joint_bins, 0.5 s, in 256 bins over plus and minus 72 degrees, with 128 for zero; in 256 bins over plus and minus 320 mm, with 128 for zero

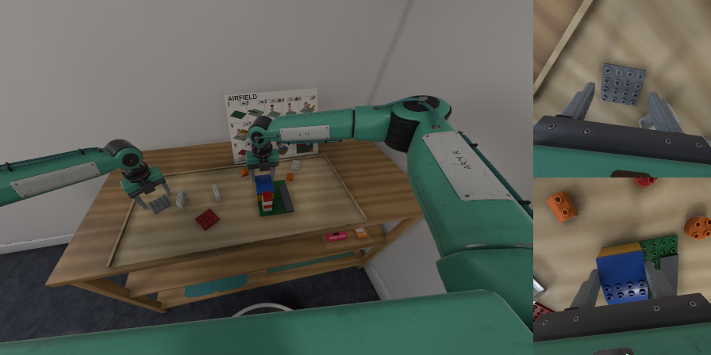R joints 95 19 -107 88 -84 75 -117, 609 -33 68, 0 0 -100, 8 -100 0, 62. L joints 92 61 -106 103 88 -76 80, 559 362 42, -1 0 -100, 61 -80 -1, 77. Torso joints 540. Base. Camera 132 -6 571, 69 -6 -72, -9 -100 0

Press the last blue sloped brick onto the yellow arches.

129 129 128 130 128 128 129 179 128 129 128 129 128 128 129 178 128 128 128 128
